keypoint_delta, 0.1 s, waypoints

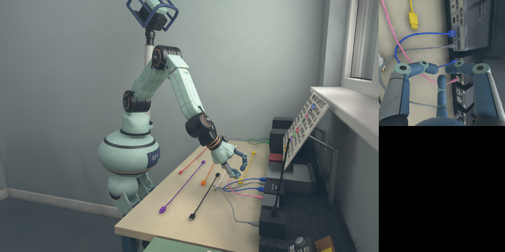R 185 391 931, 62 78 8, 52 -33 -79, 16, tips 0 -16 133, 14 8 133, -14 8 132. Base. Camera 487, -1 21 98, 100 3 0

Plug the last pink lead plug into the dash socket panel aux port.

R513499531464505548490503561t500501500i501500501m500500500 B500500500
